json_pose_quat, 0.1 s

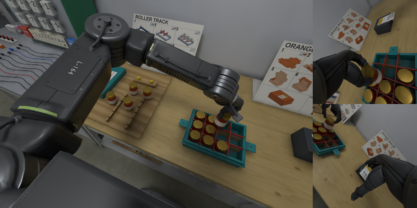R 356 -423 243, 0 0 -100, 97 25 0, 81, tips 13 -10 103, 18 89 104, 3 90 105, -11 90 102, -24 88 86. L 478 -97 164, 0 0 -100, -75 66 0, 33, tips 13 -15 104, 20 -61 105, 6 -62 105, -9 -35 47, -18 -35 43. Base. Head 23 52. Camera 122 27 585, 56 24 -79, 39 -92 0
{"right": {"position": [0.356, -0.423, 0.243], "rotation": [0.000, 0.610, 0.792, 0.000], "gripper": 0.081, "thumb": [0.013, -0.010, 0.103], "index": [0.018, 0.089, 0.104], "middle": [0.003, 0.090, 0.105], "ring": [-0.011, 0.090, 0.102], "little": [-0.024, 0.088, 0.086]}, "left": {"position": [0.478, -0.097, 0.164], "rotation": [0.001, 0.411, -0.912, -0.002], "gripper": 0.033, "thumb": [0.013, -0.015, 0.104], "index": [0.020, -0.061, 0.105], "middle": [0.006, -0.062, 0.105], "ring": [-0.009, -0.035, 0.047], "little": [-0.018, -0.035, 0.043]}, "base": [0.000, 0.000, 0.000], "head": [0.399, 0.909]}

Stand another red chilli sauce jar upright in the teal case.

{"left": {"position": [0.458, -0.128, 0.145], "rotation": [0.001, 0.383, -0.924, 0.002], "gripper": 0.019, "thumb": [0.014, -0.036, 0.099], "index": [0.019, -0.051, 0.103], "middle": [0.006, -0.051, 0.102], "little": [-0.018, -0.034, 0.044]}}
